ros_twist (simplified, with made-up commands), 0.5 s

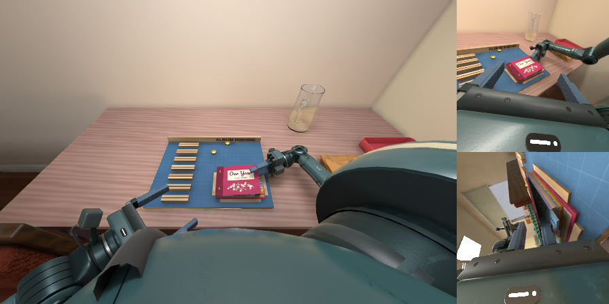R 378 -286 834, 12 98 -16, -8 -15 -99, 29. L 295 3 983, 32 -93 -20, -95 -33 1, 110. Base. Head -27 46. Camera 101 -36 1332, 62 -31 -72, -45 -89 0

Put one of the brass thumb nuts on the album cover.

right_twist: {linear: {x: -0.010, y: -0.072, z: 0.013}, angular: {x: -0.02, y: -0.03, z: 0.03}}
right_gripper: {position: 0.029}
left_twist: {linear: {x: 0.000, y: 0.000, z: 0.000}, angular: {x: 0.00, y: 0.00, z: 0.00}}
left_gripper: {position: 0.110}
cmd_vel: {linear: {x: 0.000, y: 0.000}, angular: {z: 0.000}}
head: {pan: 0.00, tilt: 0.00}
